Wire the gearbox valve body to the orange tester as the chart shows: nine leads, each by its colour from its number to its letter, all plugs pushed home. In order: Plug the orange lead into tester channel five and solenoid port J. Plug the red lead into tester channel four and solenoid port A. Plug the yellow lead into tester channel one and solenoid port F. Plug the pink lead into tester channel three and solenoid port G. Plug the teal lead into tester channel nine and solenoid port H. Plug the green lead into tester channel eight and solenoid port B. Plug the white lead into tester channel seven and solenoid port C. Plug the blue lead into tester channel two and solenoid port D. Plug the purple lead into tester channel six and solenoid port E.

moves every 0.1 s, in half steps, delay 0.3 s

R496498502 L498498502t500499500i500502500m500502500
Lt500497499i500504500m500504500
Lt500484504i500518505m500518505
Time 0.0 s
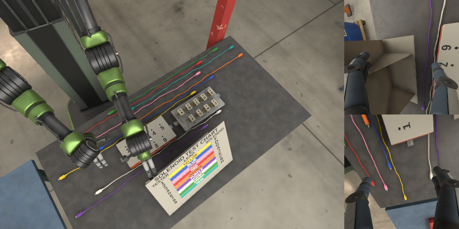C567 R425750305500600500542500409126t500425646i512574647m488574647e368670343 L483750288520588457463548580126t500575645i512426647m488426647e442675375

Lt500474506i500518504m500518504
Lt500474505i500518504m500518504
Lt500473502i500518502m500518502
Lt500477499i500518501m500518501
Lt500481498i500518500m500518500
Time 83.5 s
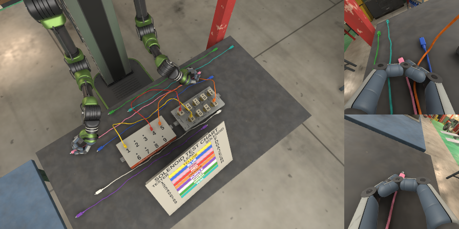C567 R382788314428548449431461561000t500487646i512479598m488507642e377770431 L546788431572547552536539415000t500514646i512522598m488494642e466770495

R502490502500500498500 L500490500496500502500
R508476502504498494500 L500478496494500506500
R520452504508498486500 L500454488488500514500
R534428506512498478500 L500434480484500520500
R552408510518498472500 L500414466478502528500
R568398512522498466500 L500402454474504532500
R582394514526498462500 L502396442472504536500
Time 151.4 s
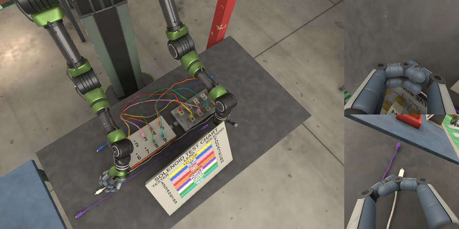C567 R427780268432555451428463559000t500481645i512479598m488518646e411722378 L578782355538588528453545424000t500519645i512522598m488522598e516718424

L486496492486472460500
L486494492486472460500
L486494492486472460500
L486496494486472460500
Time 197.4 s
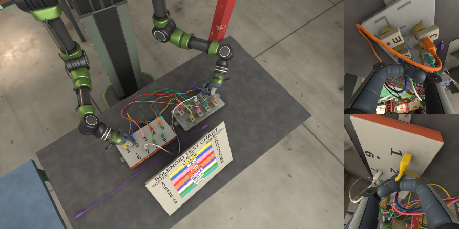C567 R457773322548587508428535560000t500488646i512478597m488508643e391732410 L553771389460588475513479403000t500511645i512522598m488491642e497731461

hold
hold
hold
Lt500508500m500499499
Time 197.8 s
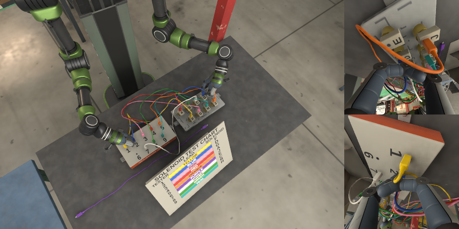C567 R457773322548587508428535560000t500488646i512478597m488508643e391732410 L553772389460588475513479403000t500511645i512522598m488491642e497731461

L496504500t500511499m500493498
hold
Lt500509499m500493498
Lt500501501m500493503
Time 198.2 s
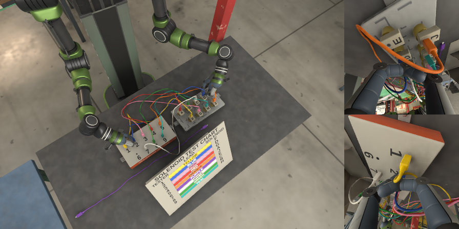C567 R457773322548587508428534560000t500488646i512478597m488508643e391732410 L553772389460588475513479403000t500514644i512522598m488490642e497731461

Lt500498501m500498503
Lt500496502m500502503
Lm500502503
hold
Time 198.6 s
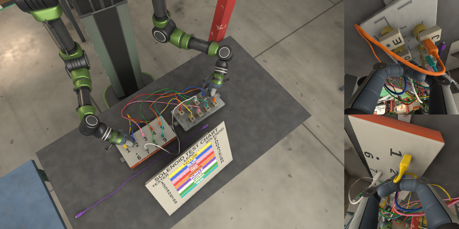C567 R457773322548587508428534560000t500488646i512478597m488509643e391732410 L552772389460588475513479403004t500522644i512522598m488482642e496731461

Lm500499503
hold
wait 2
Rt500488499m500507498
Rt500491498
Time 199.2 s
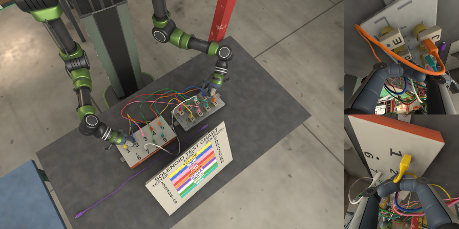C567 R457773322548587508428534560000t500488646i512478597m488508643e391732410 L552772389460588475513479403000t500519646i512522598m488482647e496731461

Rt500492497
R500500500t500493499m500510501
Rt500499501m500505503
Rt500502502m500501503
Rm500497503
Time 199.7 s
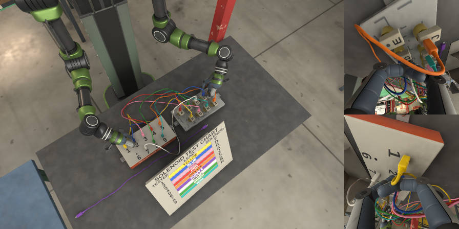C567 R457774322548587508428534560000t500479643i512478597m488515641e391732411 L552772389460588475513479403000t500519646i512522598m488482647e496731461

Rm500499502
Rm500500502
hold
hold
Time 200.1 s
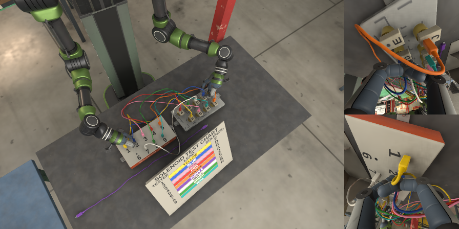C567 R457774322548587508428534560001t500480645i512478597m488517645e391732410 L552772389460588475513479403000t500519646i512522598m488482647e496731461

R504490502 L504494502
R508478502 L508486502
R510452504 L514466504
R506428504502500500500 L516444506
R494402502 L514412508
R480390500500500500500 L508388510
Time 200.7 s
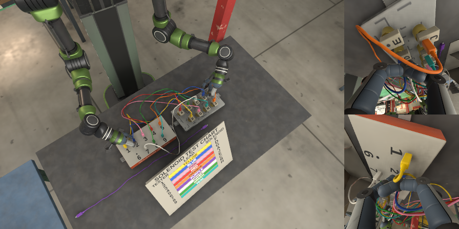C567 R458773322548587508428534560001t500480645i512479597m488518646e391732410 L553771389460588475513479403000t500519646i512522598m488482647e497731461

R472390498 L502380508
R472404496 L498388508
R478426496 L498414506
R484448498 L498438504
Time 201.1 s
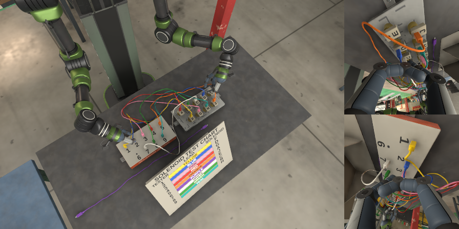C567 R457758322548587508428534561001t500480645i512479598m488518646e392732409 L556758390460588475513479403000t500519646i512522598m488482647e500731459

R490470500 L498466504
hold
hold
hold
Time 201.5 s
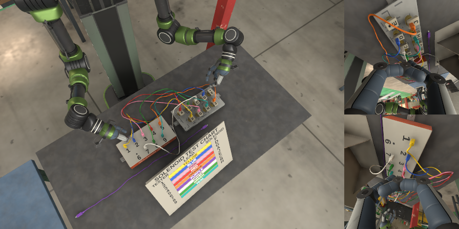C567 R454746321548587508428534560001t500480645i512479598m488518646e392731407 L555744391460588475513479403000t500519646i512522598m488482647e503730458

hold
B500499500
B503493500
L498498500 B507481500
B513468501
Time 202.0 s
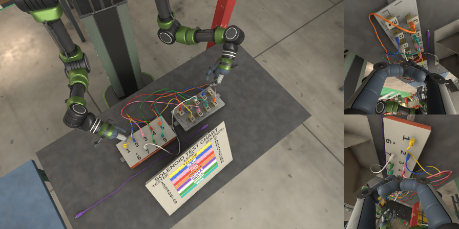C567 R454745321548587508428534560001t500480645i512479598m488518646e392731406 L555743391460588475513479403000t500519646i512522598m488482647e504730457

R490502492500500498500 B517456501
B520447500
B522441500
B523441501
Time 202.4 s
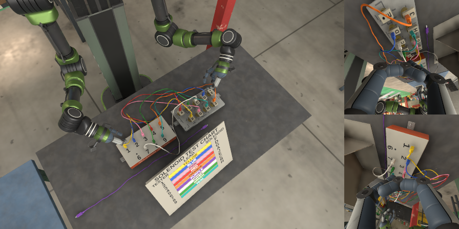C567 R448745315548588508428534560001t500480645i512479598m488518646e387731400 L550743385460588475514479403000t500519646i512522598m488482647e499730452

R502498506 B522444501
B519450501
B516459500
B511471500
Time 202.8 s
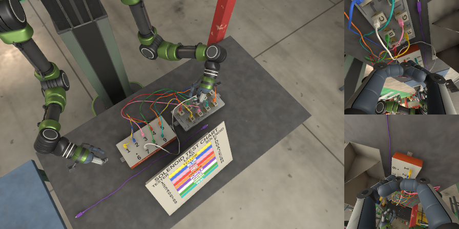C567 R430745294548587508428534560001t500480645i512479598m488518646e371731382 L531743364460588476514479403000t500519646i512522598m488482647e482730433

B506485500
hold
hold
hold
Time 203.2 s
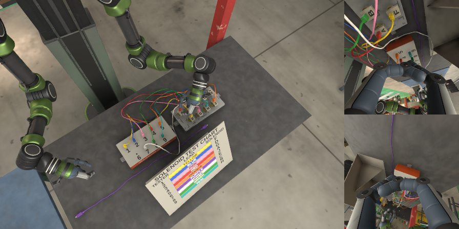C567 R419746282548587509428534560001t500480645i512479598m488518646e358731368 L520743352460589476514479403000t500519646i512522598m488482647e470730420

hold
hold
hold
hold
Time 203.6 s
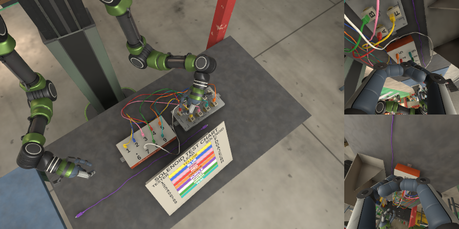C567 R420745283548587508428534560001t500480645i512479598m488518646e358731367 L522743353460588475514479403000t500519646i512522598m488482647e469730419

hold
hold
R498500498498500504500 L502500500502500498500
R496502490496500508500 L506500496504500494500
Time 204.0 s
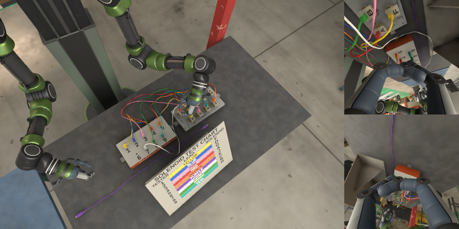C567 R419745282548587508428534560001t500480645i512479598m488518646e358731367 L521743352460588475514479403000t500519646i512522598m488482647e469730419

R494504478492500516500 L512502490508498486500
R490506468488500524500 L520504486514498478500
R488508458484500532500 L528508482518496470500
R486512450480500538500 L532510478522496466500
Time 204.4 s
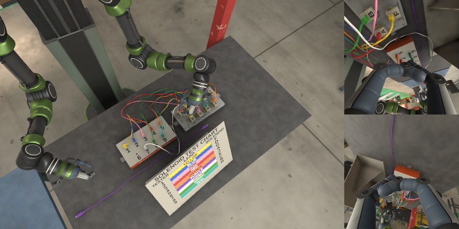C567 R419746281546588507427533560001t500480645i512479598m488518646e358731366 L522743352461589476513480403000t500519646i512522598m488482647e469730418

R486514444478500542500 L536514478524496462500
R486516444478500544500 L536516476524496460500
R484518444478500544500 L534518476524496460500
R484522446476502546500 L532522478524496460500
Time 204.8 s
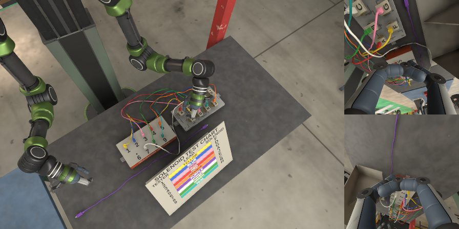C567 R417748274530595499422525557001t500480645i512479598m488518646e360731362 L526745349476596485513488402000t500519646i512522598m488482647e470730416

R486526446476502546500 L530524478526498460500
R486528448476500546500 L528528480526498460500
R488530450478500544500 L526530480526498460500
R488534452478500544500 L524534482524496460500
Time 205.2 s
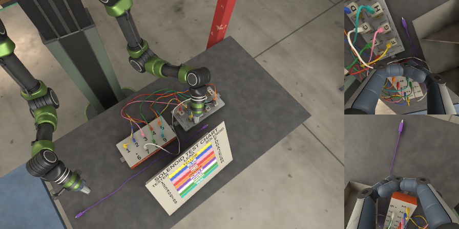C567 R415751265506599488417512555001t500480645i512479598m488518646e364729356 L533749345497600498513499401000t500519646i512522598m488482647e471729413

R488540456478500544500 L522536482524496460500
R490542458478498546500 L520538484524498460500
R490546462478498546500 L516540486526498460500
R492550464478498546500 L512542488526498460500
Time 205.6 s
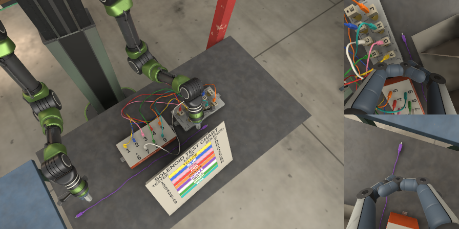C567 R412756256482595476416498555001t500480645i512479598m488518646e367728353 L538754343518598513516510402000t500519646i512522598m488482647e469729411

R492554468478498544500 L508542490526498460500
R494558472478498544500 L506542492526498458500
R494560478478496544500 L504544496526496460500
R496560484478496544500 L502546498528496460500
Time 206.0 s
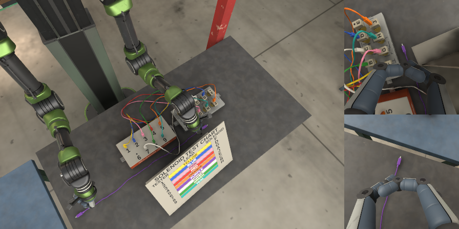C567 R410764250460585465418484555001t500480645i512479598m488518646e371727351 L541760340538589527521520404000t500519646i512522598m488482647e467729409

R496558490480494540500 L502548498526494464500
R498552494482494534500 L502548496524492470500
R500540496488496526500 L502542496518494478500
R500526498492496518500 L502532496514494484500
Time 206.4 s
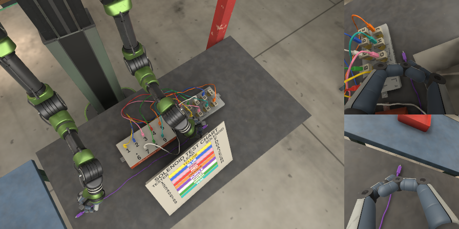C567 R409773246441568456423471557001t500480645i512479598m488518646e375726349 L543767340554573541528529409000t500519646i512522598m488482647e464729408

R498514502496498510500 L500518498
R498506502 L500508500
hold
hold
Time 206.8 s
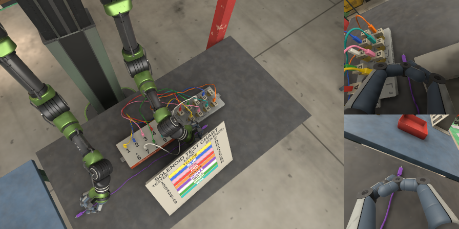C567 R409779244433555450427463557001t500480645i512479598m488518646e378725348 L543773339561562550536535413000t500519646i512522598m488482647e464729405

hold
R494502498 L502506504
R490508494500502500500 L506512506
R480518486 L512524512
R474524480498504500500 L518532516
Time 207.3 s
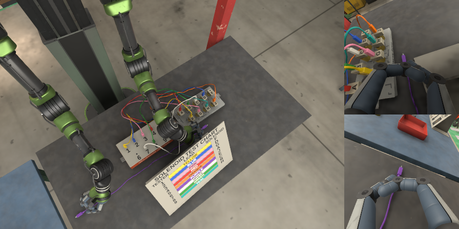C567 R409780245433555450427463557001t500480645i512479598m488518646e379724348 L543774339562560551536535414000t500519646i512522598m488482647e464728404

R468530476 L522540518
R466530474498504500500 L526542520
R470524478 L526542520
R478514484 L524542520
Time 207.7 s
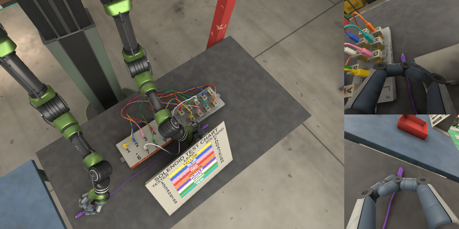C567 R407782243432554450427463558001t500480645i512479598m488518646e379724346 L545777340561560551536535414000t500519646i512522598m488482647e465728404

R486506490 L520534516
L514526512
L508514508
hold
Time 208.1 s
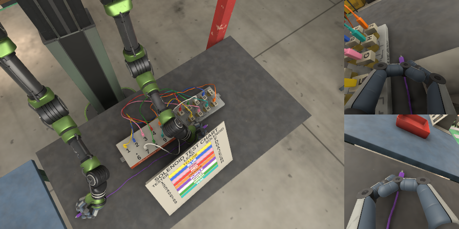C567 R402786239431554451429463560001t500480645i512479598m488518646e379723343 L549784343561560551537535414000t500519646i512522598m488482647e466728404

hold
Lt500501500
Lt500502500
hold
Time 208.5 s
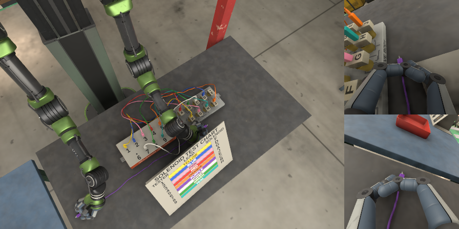C567 R401787238431554451429463560001t500480645i512479598m488518646e379723343 L551787345562560551537535414000t500518645i512522598m488482647e467728404

Lt500501501m500515495
Lt500501501m500516494
Lt500489500m500516493
L500502502500500500500t500481494m500515492
Lt500482493m500515491
Lm500515491
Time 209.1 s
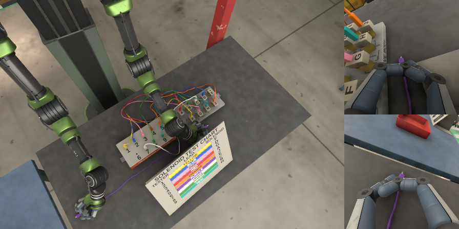C567 R401787238432554451429463560001t500480645i512479598m488518646e379723343 L551787345562560551537535414000t500518645i512522598m488492644e467728404

Lt500487494m500517491
L498498502
hold
hold
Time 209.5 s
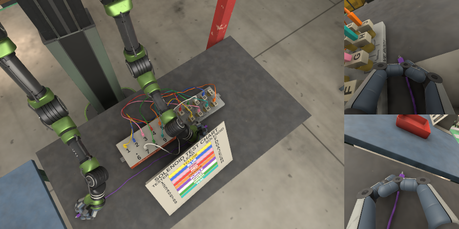C567 R401787238432554451429463560001t500480645i512479598m488518646e379723343 L551788345562560551537535414000t500513645i512522598m488493643e467728404

Lt500488495
hold
hold
R498502502502500498500
R498504504
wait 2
Rt500499501m500492501
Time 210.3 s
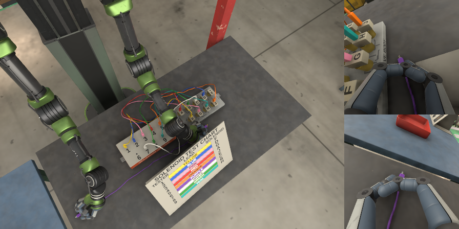C567 R401787238432554451428463559001t500480645i512479598m488518646e379723343 L551788345562560551537535414000t500513645i512522598m488493643e467728404

Rm500484494
Rt500500501m500484494
R498502502t500516497m500484493
Rt500519494m500485492
Rm500485492
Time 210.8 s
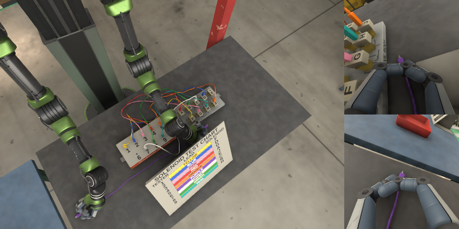C567 R401787238432555451428464559000t500481645i512479598m488511646e379723343 L551788345562560551537535414000t500513645i512522598m488493643e467728404

Rt500514494
hold
hold
R500490504502502498500 L502488502496500502500
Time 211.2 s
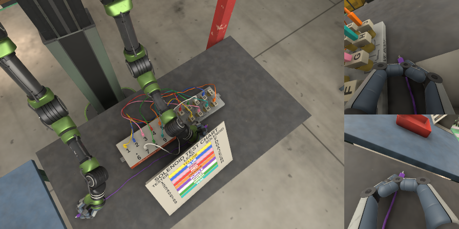C567 R401788238432555451428464559000t500486646i512479598m488506643e379723343 L551788345562560551537535414000t500513645i512522598m488493643e467728404

R504478508504502494500 L506474502494500506500
R512454516506502488500 L512450504488500512500
R522432526510500480500 L518426506482500520500
R536410538516500472500 L522406514476500528500
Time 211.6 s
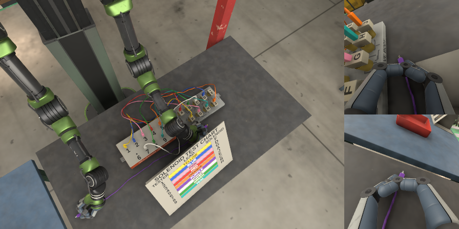C567 R401788238432555452428463559000t500486645i512479598m488506643e379723343 L551788345562561550536535414000t500513645i512522598m488493643e467728404

R546398552520500468500 L524394524472500534500
R556394564524498464500 L522392538470500538500
R564398574526496460500 L518394550470500538500
R570402580526494458500 L514402564470500538500
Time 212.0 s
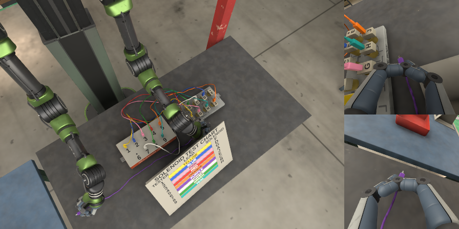C567 R404779242437563455426467558000t500486645i512479598m488506643e376725347 L554778345555570545534531411000t500513645i512522598m488493643e467729407

R574410584528494458500 L510408576470500536500
R576414588528494460500 L508416586470500536500
R578420590528494460500 L508424590470500536500
R578426592528492458500 L510430594470500536500
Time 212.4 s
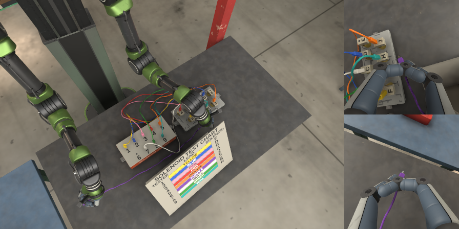C567 R414764252453580464419476553000t500486645i512479598m488506643e374726351 L557762352539586532528522407000t500513645i512522598m488493643e470729410

R578432592530492458500 L512434594470500534500
R578438592530492458500 L514442596470500534500
R580444594530492460500 L514450596470500534500
R582454594530492460500 L516460596468500534500
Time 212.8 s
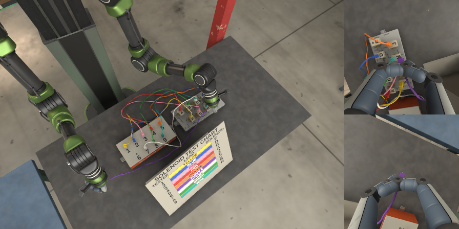C567 R427751267474593475412488547000t500486645i512479598m488506643e375727352 L558750365521596516525510404000t500513645i512522598m488493643e473729414

R582464594530492458500 L516472594468502534500
R580482592530492458500 L516492588468502534500
R574502588530492458500 L514512582468502534500
R568530580532494460500 L512538570468502534500
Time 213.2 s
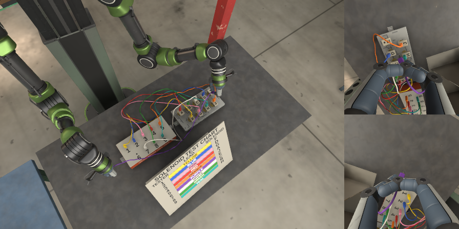C567 R440742281496599489409501542000t500486645i512479598m488506643e376727353 L560742379503600499524498403000t500513645i512522598m488493643e480727418

R560556570532494460500 L510560558468500534500
R548584552532494460500 L506582542466500534500
R534606536530496460500 L504596530466500534500
R518614522528498464500 L502598518468500532500
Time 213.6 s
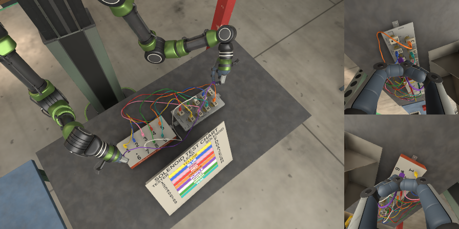C567 R453741296518598505409515539000t500486645i512479598m488506643e374728356 L562743392485597481524485404000t500513645i512522598m488493643e487726424

R506610512524500468500 L502590510472500526500
R498588506518500476500 L500570506480500520500
R494564504512502484500 L498548504486500512500
R494536504 L496526502
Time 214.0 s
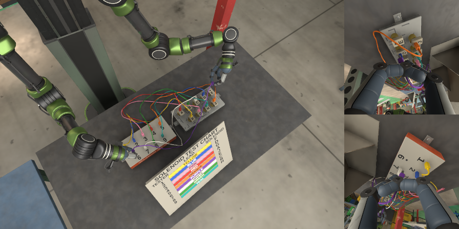C567 R461756304537590522412526539000t500486645i512479598m488506643e368730361 L563757397467587464528473408000t500513645i512522598m488493643e491724429

L496510502
hold
hold
hold
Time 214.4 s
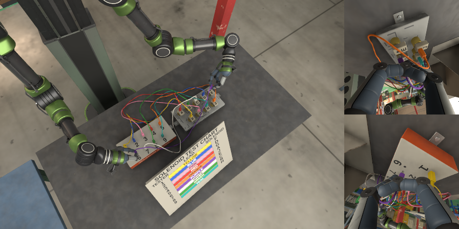C567 R461768305546584530415532542000t500486645i512479598m488506643e366730363 L563766398459580456531466411000t500513645i512522598m488493643e494722430

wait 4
R496502500496500496500 L496500498502500504500
R496506500494500492500 L496504496506500506500
R496510502 L496510496
R496514502 L496512498504500504500
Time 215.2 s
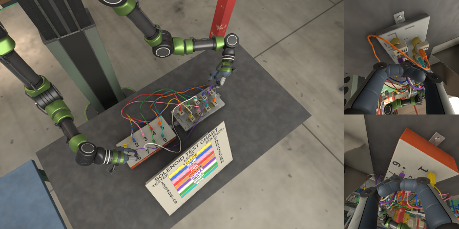C567 R461768305546583530415532542000t500486645i512479598m488506643e366730363 L563767398459580456531466411000t500513645i512522598m488493643e494722430

R496514502 L496514500
R498516502 L496514500
R498514502 L498512500
R498512502 L496514500
